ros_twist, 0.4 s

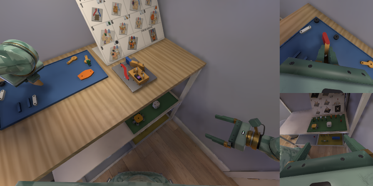R 381 -344 697, 55 65 -52, 77 -64 2, 110. L 506 468 884, 30 63 -72, 90 -43 0, 13. Base. Camera 194 1 1235, 57 1 -82, 2 -100 0

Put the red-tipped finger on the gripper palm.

right_twist: {linear: {x: 0.000, y: 0.000, z: 0.000}, angular: {x: 0.00, y: 0.00, z: 0.00}}
right_gripper: {position: 0.110}
left_twist: {linear: {x: 0.052, y: -0.228, z: 0.046}, angular: {x: 0.01, y: 0.00, z: -0.56}}
left_gripper: {position: 0.000}
cmd_vel: {linear: {x: 0.000, y: 0.000}, angular: {z: 0.000}}
